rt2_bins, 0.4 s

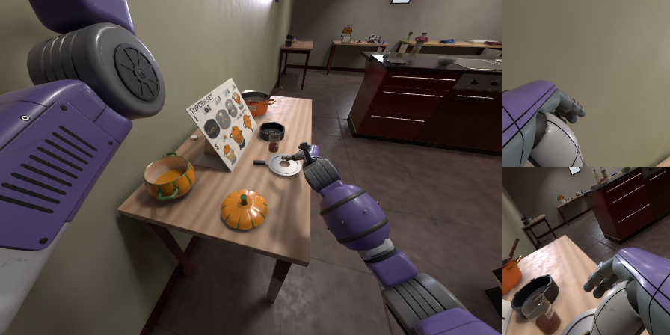R 688 -109 120, 65 56 -51, 66 -75 2, 75, tips 15 2 124, 21 92 126, 4 92 125, -12 93 122. L 630 293 624, 71 -18 -69, -42 -88 -21, 96, tips 15 12 123, 21 -106 124, 4 -106 125, -13 -107 122. Base. Head 5 43. Camera 172 5 506, 74 7 -67, 9 -100 0

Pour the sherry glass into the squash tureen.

0 128 128 128 128 128 128 54 128 128 128 128 128 128 128 128 128 128 128 128 128 128 128 128 128 128 0 128 128 128 128 128 128 128 128 128 128 128 128 152 162 117 128 128
